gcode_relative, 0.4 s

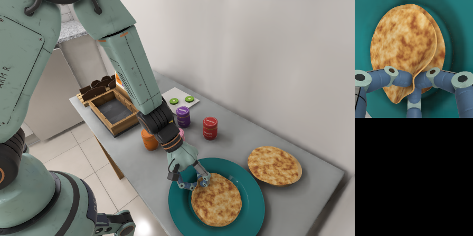R 378 -159 32, 21 -53 -82, -31 76 -57, 0, tips 0 -11 134, 5 4 134, -6 4 135. Base. Camera 217 -407 565, 31 69 -66, 87 -49 -10

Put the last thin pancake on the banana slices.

G91 G1 X-4.5 Y-0.9 Z-0.9
